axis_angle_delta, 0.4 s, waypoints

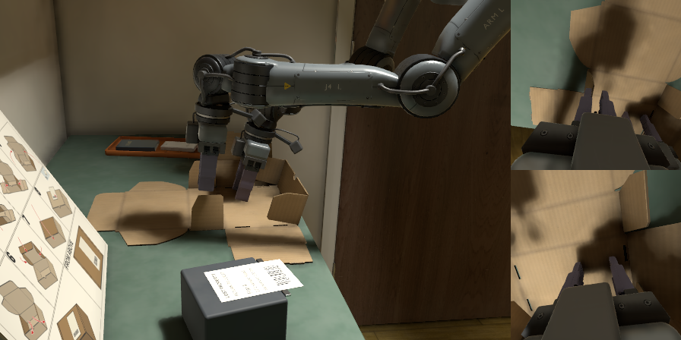R 503 -52 818, 27 0 -96, 0 -100 0, 50. L 587 85 891, 11 0 -99, 1 -100 0, 18. Base. Camera 624 1017 1242, -13 -93 -33, -99 13 2

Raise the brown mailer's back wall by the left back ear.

right position: -0.6 -0.1 -1.1; rotation: 0.25 0.93 0.25 0.3
left position: 1.3 2.3 -1.0; rotation: 0.07 1.00 0.00 6.1; gripper: 4.0
base: 0.0 0.0 0.0
